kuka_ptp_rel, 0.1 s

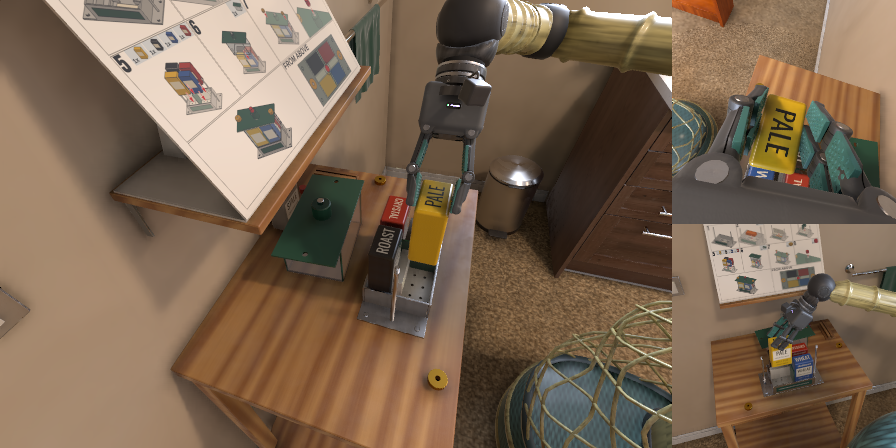R joints 85 24 107 110 101 67 -16, 611 201 266, -11 64 -76, 99 17 0, 46. Torso joints 636. Camera 541 567 581, 38 -59 -71, -87 -49 -7

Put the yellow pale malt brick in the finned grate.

PTP_REL {A1 -0.74, A2 0.21, A3 -0.67, A4 0.29, A5 -0.78, A6 -0.69, A7 -0.24}
GRIP(37.8)
